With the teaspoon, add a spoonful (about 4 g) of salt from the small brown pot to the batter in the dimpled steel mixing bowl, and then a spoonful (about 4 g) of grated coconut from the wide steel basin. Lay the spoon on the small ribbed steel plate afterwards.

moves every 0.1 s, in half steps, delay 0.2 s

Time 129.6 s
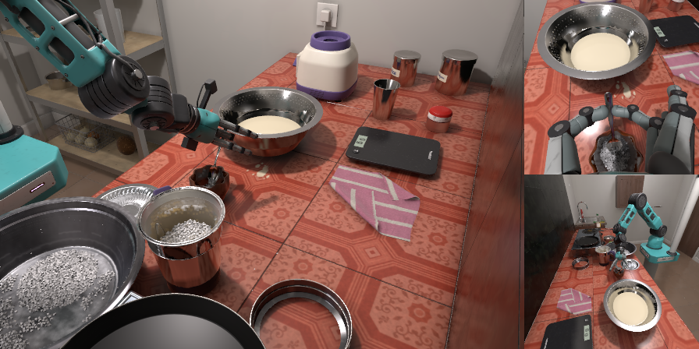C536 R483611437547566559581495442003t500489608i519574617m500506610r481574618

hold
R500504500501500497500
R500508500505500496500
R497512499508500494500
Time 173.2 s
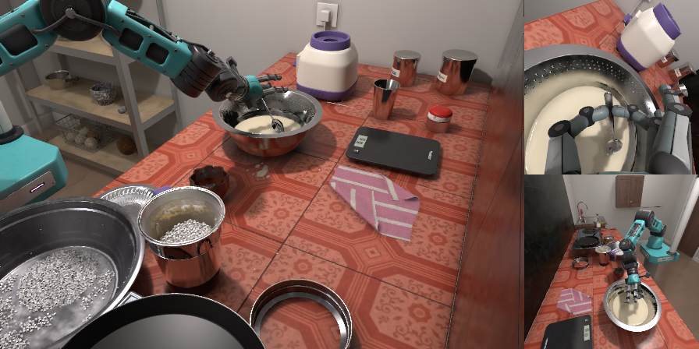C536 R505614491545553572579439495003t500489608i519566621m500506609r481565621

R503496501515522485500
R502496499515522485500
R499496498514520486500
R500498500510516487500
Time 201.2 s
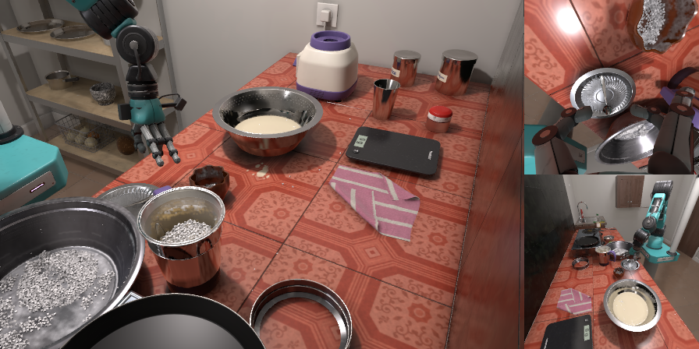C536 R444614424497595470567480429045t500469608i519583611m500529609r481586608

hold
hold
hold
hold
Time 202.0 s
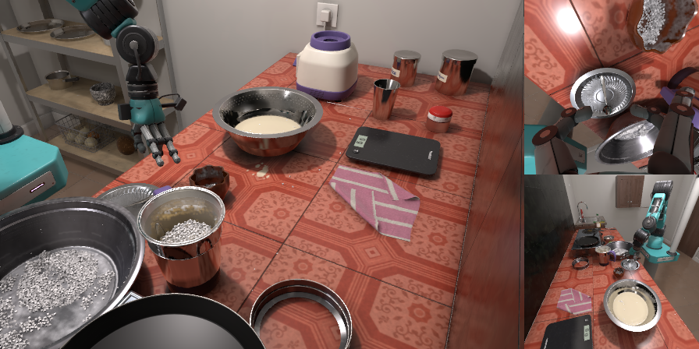C536 R444614424497595470567480429045t500469608i519583611m500529609r481586608

Rt500487512i500493505m500516512r500489508
Rt500477514i500484509m500527513r500481512
Rt500473509i500487508m500523509r500481512
Rt500481504i500491505m500518503r500486508
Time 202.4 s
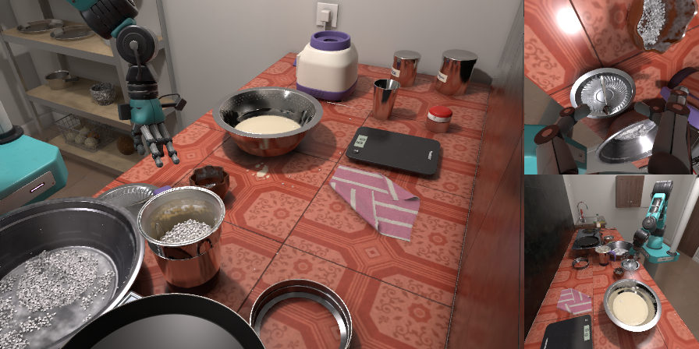C536 R444614424497595470567480429063t500462616i519577616m500539618r481580613

Rt500488500i500493503
Rt500494499
hold
Ri500499500
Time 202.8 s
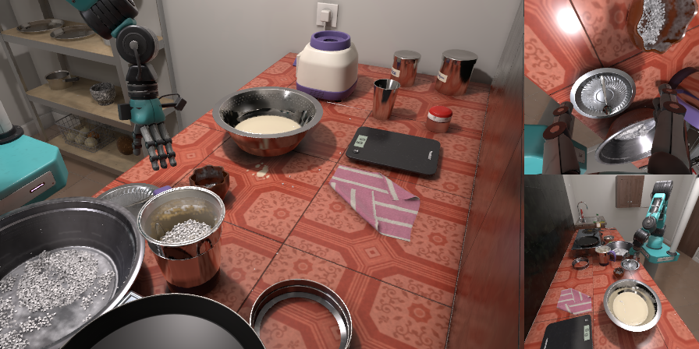C536 R444614424497595470567480429106t500438622i519565623m500562623r481564623

Rr500499500
R502498499501504497500t500504500i500497500m500496500r500496500
R506496500505508496500t500504502i500499501m500498501r500498501
R516492498510516492500t500507502i500497501m500497501r500497501
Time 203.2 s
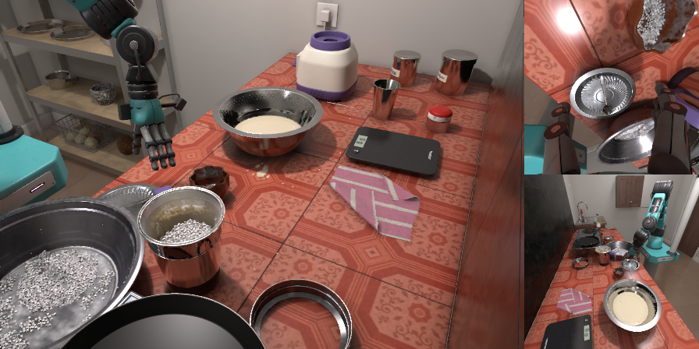C536 R444614424497595470567480428106t500436622i519562623m500563623r481562623

R527486497515524485500t500501500i500498500m500499500r500498500
R535478496519536479500t500501500i500499500m500499500r500499500
R542476498523544473500t500504501i500499500m500498500r500498500
R549480497524548470500t500498499i500501499m500501499r500501499
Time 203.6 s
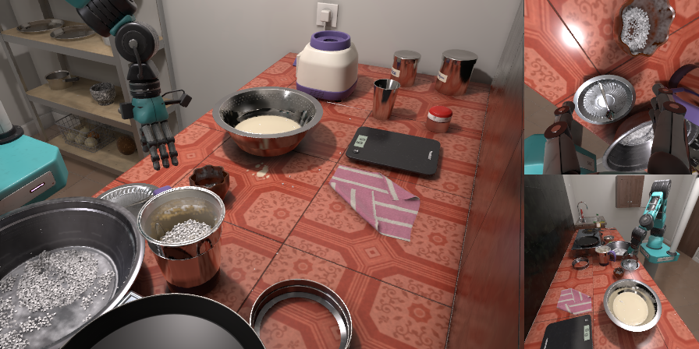C536 R448612424502598479554481418103t500441623i519559624m500559624r481559624

R549486497524548468500t500501500i500499500m500500499r500499500
R549494497520548466500t500498498i500501499r500501499
R547504498517550463500t500500499i500501500r500499500
R543508499514546466500t500498499i500500499r500501500
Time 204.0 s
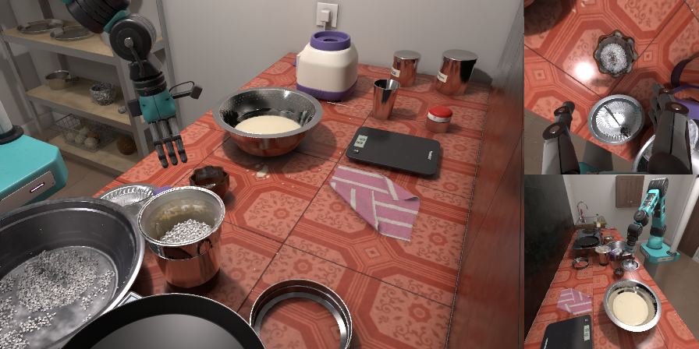C536 R458608424519598492518489402103t500441623i519559624m500559623r481558623

R537510500511538469500
R528508499508528477500
R517504499505518485500
R509500501501510493500
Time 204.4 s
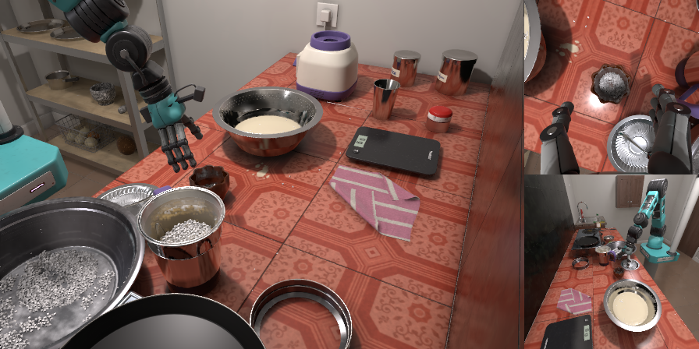C536 R467610423539592492485498401104t500440622i519559623m500559623r481559623

hold
hold
hold
hold
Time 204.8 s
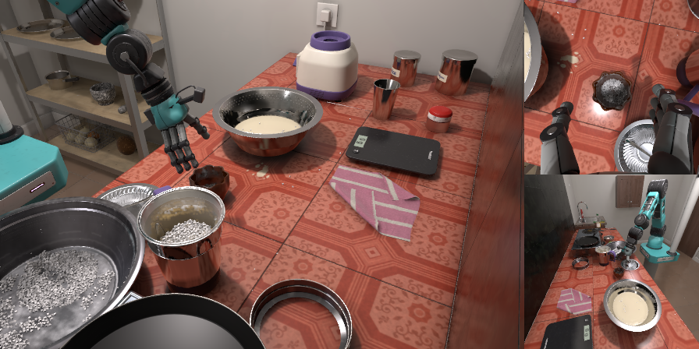C536 R469610423543590491479500402104t500440622i519559623m500559623r481559623

R500502500
R502510499
R506520498
R509534496
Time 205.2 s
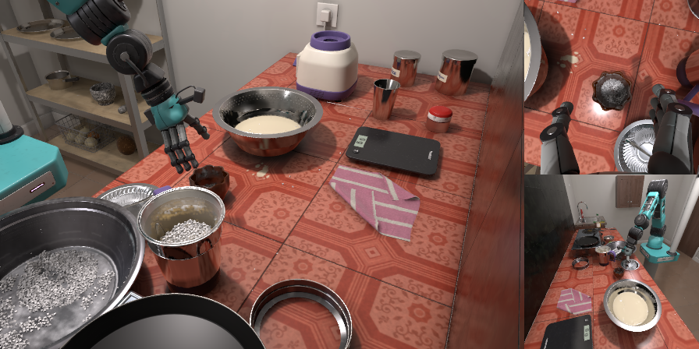C536 R469610423543590491479500402104t500440622i519559623m500559623r481559623

R512546497
R514554496
R512554497
R509548496
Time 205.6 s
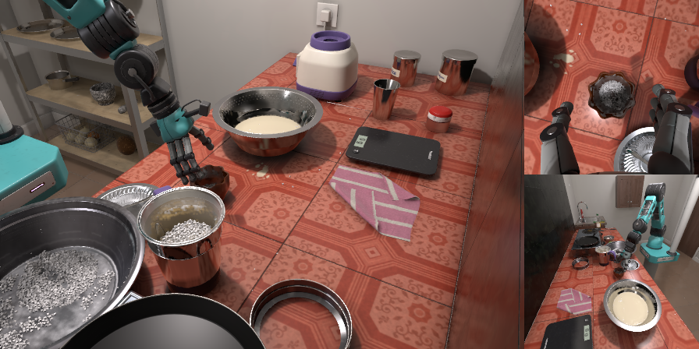C536 R471618423543590491479500402104t500440622i519559623m500559623r481559623

R507542497
R506536500
R504532500
R504522498
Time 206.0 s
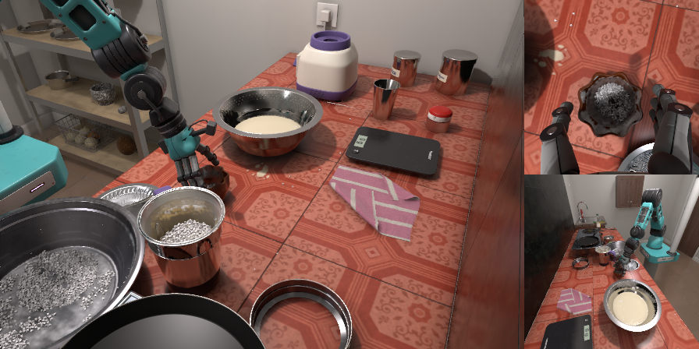C536 R473628422543590491479500402104t500440622i519559623m500559623r481559623

R502514499
hold
hold
R500500500t500502500i500497500m500498500r500499500
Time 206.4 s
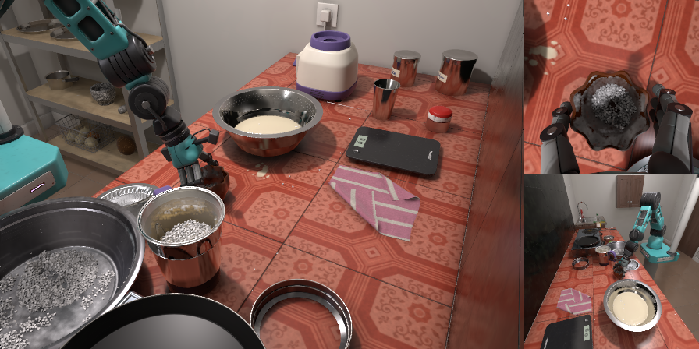C536 R474632422543590491479500402104t500440622i519559623m500559623r481559623

Rt500505500i500494500m500495500r500495500
Rt500508500i500491500m500492500r500492500
Rt500510500i500490500m500490500r500490500
Rt500509500i500489500m500489500r500490500
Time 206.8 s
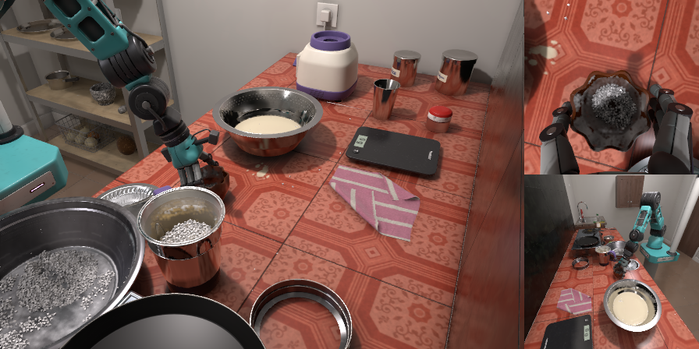C536 R474632422543590491479500402098t500443622i519554623m500555623r481556624

Rt500507500i500494501m500495500r500490500
Rt500499500i500495500m500499500r500496500
Rt500494500r500496500
Rt500501501i500498500m500497501r500501500
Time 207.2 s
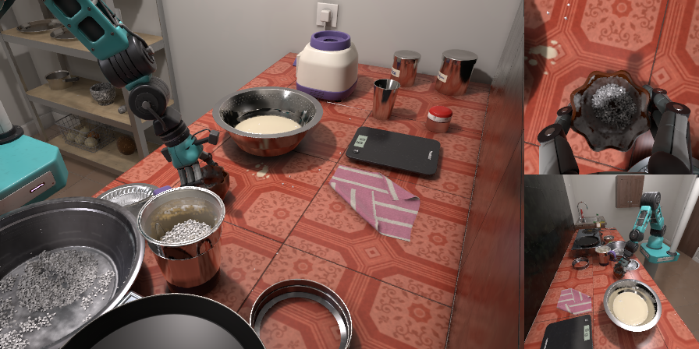C536 R474632422543590491479500402083t500450622i519544623m500547623r481544624

Rt500508501i500497500m500495500r500498500
Rt500513501i500495500m500493500r500496500
Ri500494500m500493500
Rt500513500i500490500m500489500r500493500
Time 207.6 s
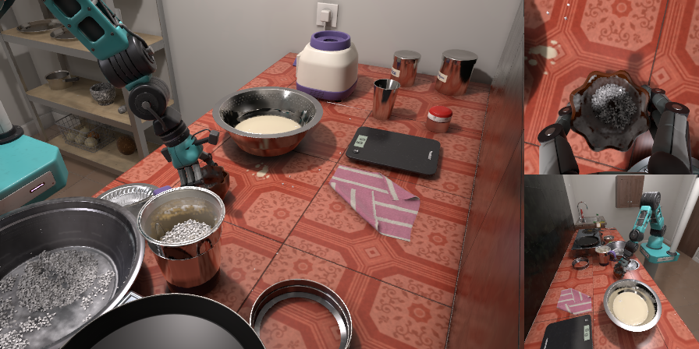C536 R474632422543590491479500402083t500449623i519542623m500547623r481543624

Rm500488500
hold
hold
R500496500
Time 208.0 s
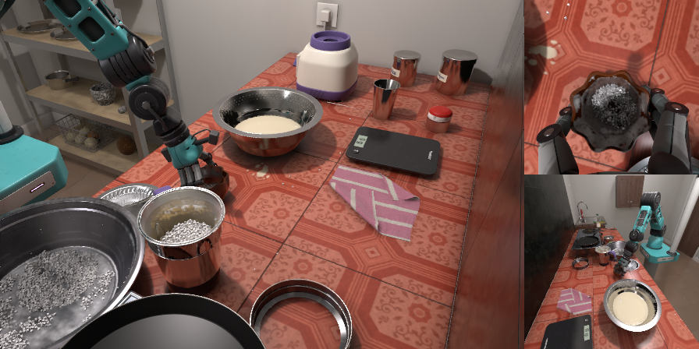C536 R474633422543590491479500402081t500450622i519541623m500546623r481542623

R500488500
R503478497
R508470492
R524468479
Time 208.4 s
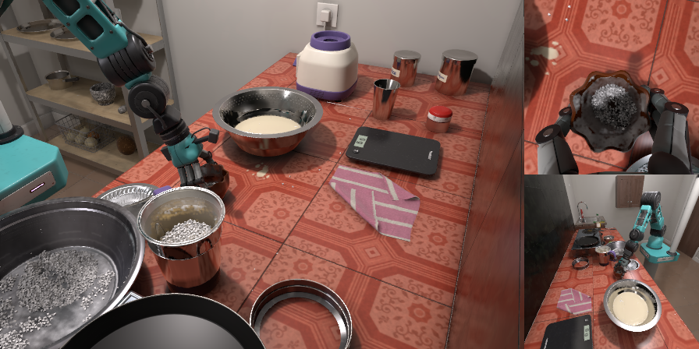C536 R474631422543590491479500402081t500450622i519541623m500546623r481541623

R541474463
R558486448
R570494439
R575498434
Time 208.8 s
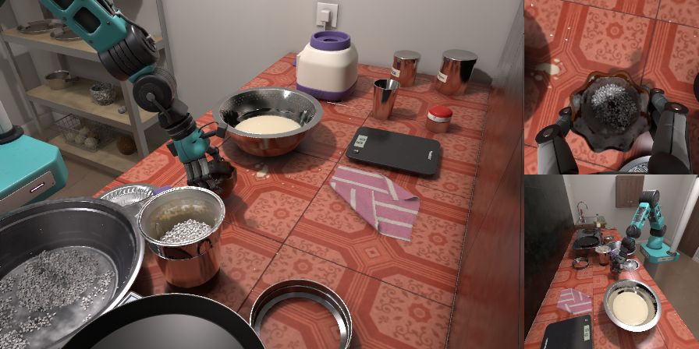C536 R480626416543590491479500402081t500450622i519541623m500546623r481541623

R576498434
R578498433
R576498434499498498500
R576498434
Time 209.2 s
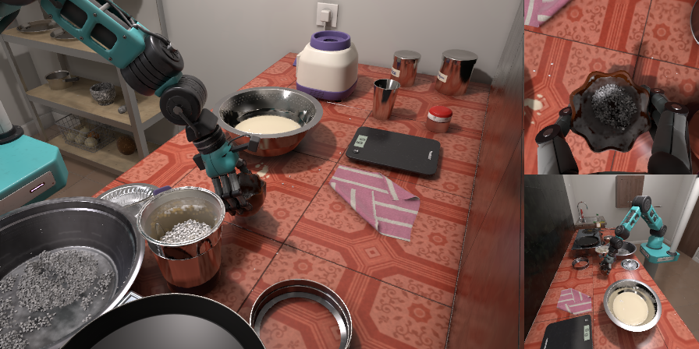C536 R497625402543590491479500402081t500450622i519541623m500546623r481541623

R576498432
R578498433
R576496434
R572500438
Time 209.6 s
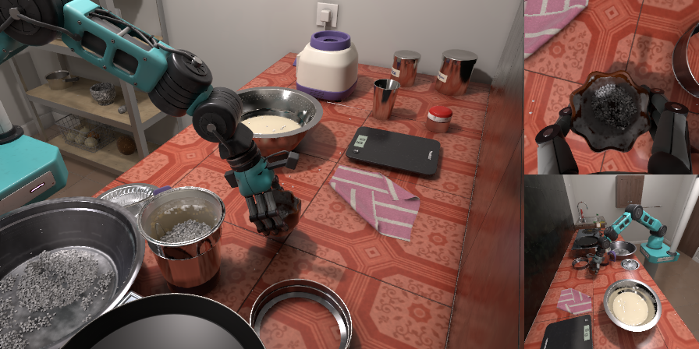C536 R513626388543590491480500402081t500450622i519541623m500546623r481541623

R564504445
R547510461
R529516475
R514520488
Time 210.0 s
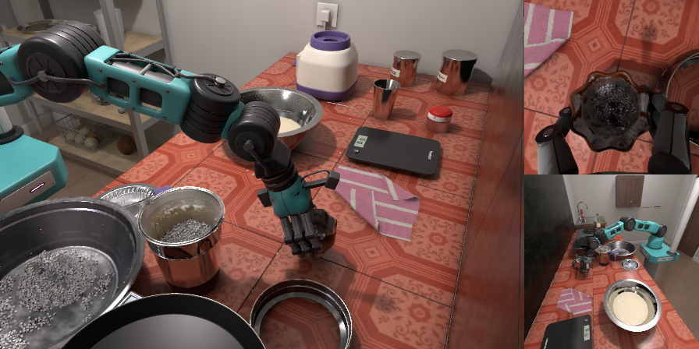C536 R527627375542590491480500402081t500450622i519541623m500546623r481541623

R507522495
R502516499
R500510500
hold
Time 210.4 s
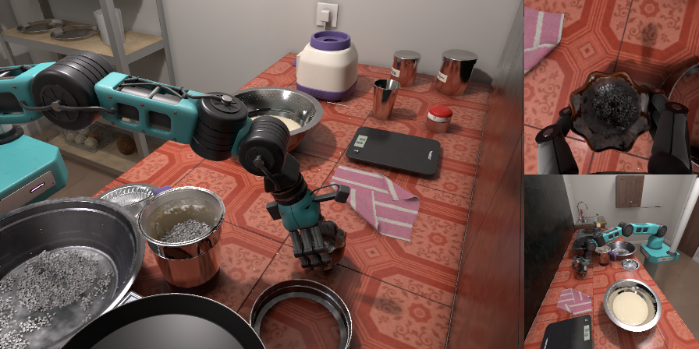C536 R530631373543590491480500402081t500450622i519541623m500546623r481541623

R500502500t500510501i500494500m500492501r500496500
R501500502t500503500i500498500m500497500r500499500
Rt500499500i500501500m500501500r500501500
hold
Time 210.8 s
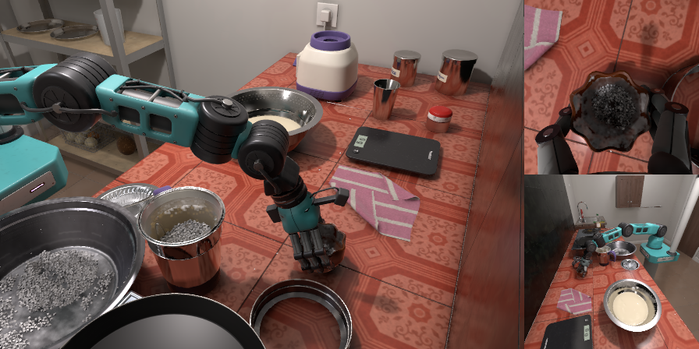C536 R530633373543590491480500402081t500450622i519541623m500546623r481542623

Rt500499500i500501500m500501500r500501500
Ri500501500m500501500r500501500
Rt500497500i500503500m500503500r500503500
Rt500494500i500508500m500506500r500509500
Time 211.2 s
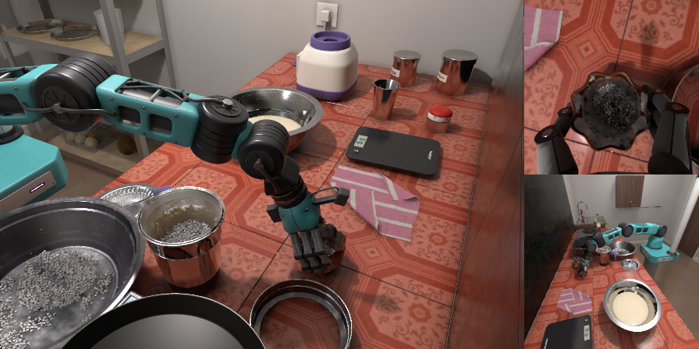C536 R530633373543590491480500402085t500448621i519543623m500547623r481543623

Rt500492500i500512500m500509500r500514499
Rt500494501i500513500m500509500r500513499
Rt500496500
Rr500503500
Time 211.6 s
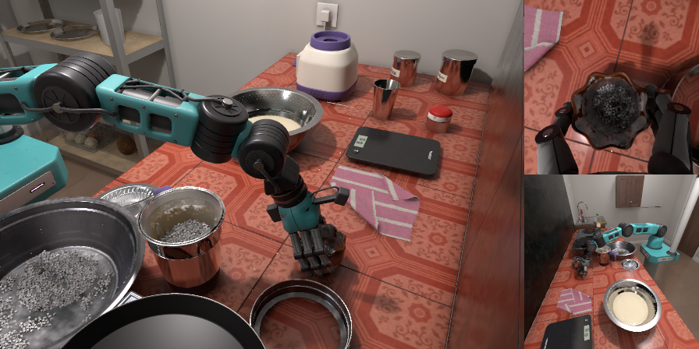C536 R530632373543590491480500402098t500442621i519552623m500555623r481554623

hold
hold
hold
hold
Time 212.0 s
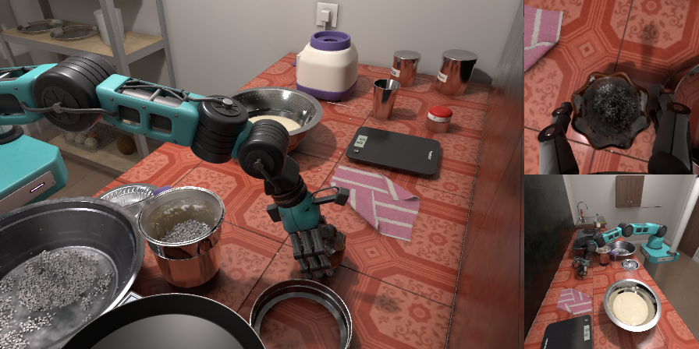C536 R530632373543590491480500402104t500440621i519559623m500559623r481559623

hold
R500492500
R499482498
R497464499
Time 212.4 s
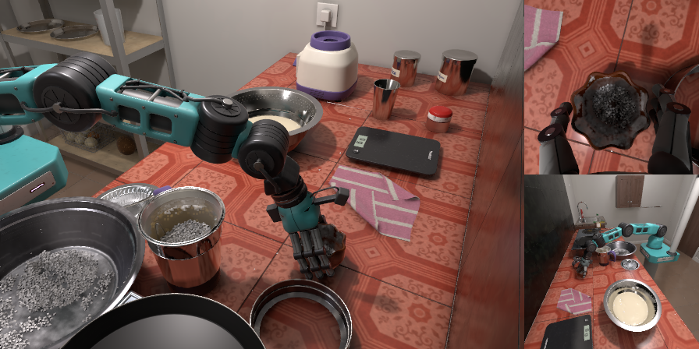C536 R530632373543590491480500402105t500439621i519559623m500559623r481559623

R494448500
R488432503
R481426506
R464422508
